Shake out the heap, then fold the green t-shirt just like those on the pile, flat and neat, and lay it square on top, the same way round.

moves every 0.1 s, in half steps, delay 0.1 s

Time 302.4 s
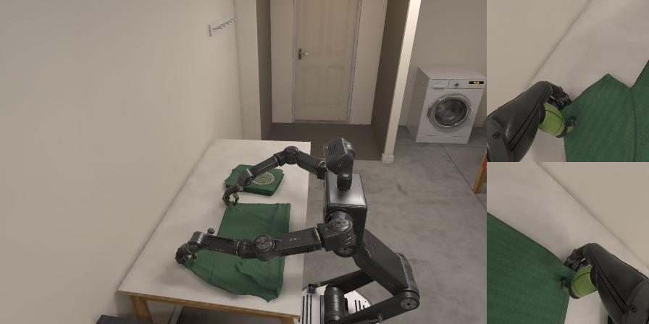C528 R469790655502600500402502519014t516539620i521565623m504572624r487572622l473574609e562725679 L421789544500600500579500439020t516465621i521433624m504427624r488427621l472425609e511737506

R506498498t500507498i500493499m500493499r500493500l500493500 L507498495t501486495i500511497m500509498r500507500l500507500
R506498498t500498502i500495499m500496500r500493500l500493500 L507498497t500498501i500506500m500505500r500508500l500508500
R507498497t499494504i500497500m500499501r500494500l500494500 L507498495t499502502i499505500r500506500l500506500
Rt499492504i500498500m500500501r500495500l500495500 L507496495t499505503i499504500m500501501r500505500l500505500
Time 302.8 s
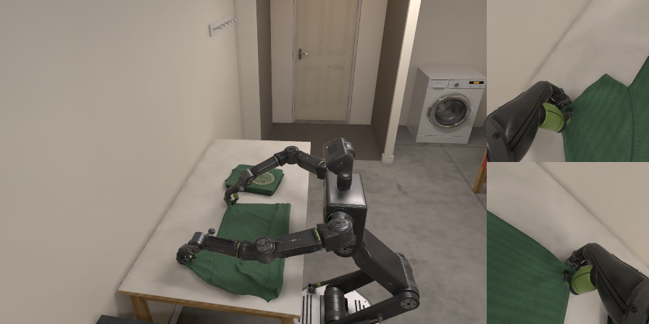C528 R470790655502600500402502519001t517546618i520561623m504564623r487565622l472567609e562725680 L422789543500600500579500438000t517453618i521438624m504436623r488435621l472433609e511738503

R506496498t499493503i500500501m500500501 L507496495t499505503i500503500m500501501r500504500l500504500
R506496498t500495502r500497500l500497500 L507498497t499507503i500501500m500500501r500501500l500501500
R506498498t500498501 L507498497t499512504i501495501m500497501
R506498498t501505499i500496499m500497500 L507498495t499505502i500498501m500499501r500502500l500502500
